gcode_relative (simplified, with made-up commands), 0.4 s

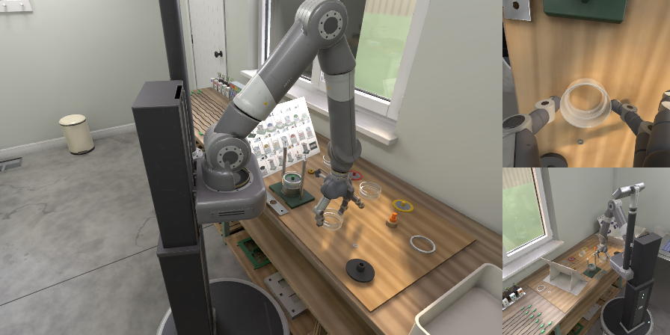R 433 51 49, 0 0 -100, 91 42 0, 83, tips 0 -56 176, 30 125 157, 0 51 178, -30 125 157. Base. Camera 26 -730 780, 12 84 -53, 99 -14 0

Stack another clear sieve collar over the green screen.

G91 G1 X0.0 Y0.0 Z0.0 A0.0 B0.0 C0.0 S65.2
M100 (thumb) 0.0 19.4 -0.5
M100 (index) 0.0 -9.6 8.4
M100 (middle) 0.0 -24.8 -3.0
M100 (ring) 0.0 -9.6 7.6
